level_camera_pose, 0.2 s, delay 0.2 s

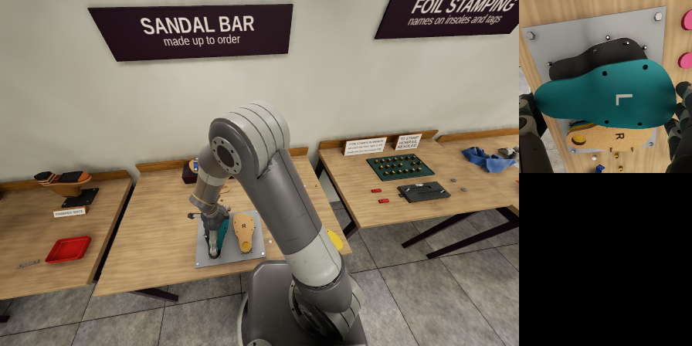R -189 789 330, 0 100 0, 3 -1 100, 152, tips 0 -109 165, 30 104 169, 0 109 166, -30 104 169. Base. Camera 1701, 0 76 65, 100 0 0
R453697332500600500503499600152t500500500i500500500m500500500r500500500 B500500500

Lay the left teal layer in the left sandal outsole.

R450699330500600500494500600152t500505503m500493504
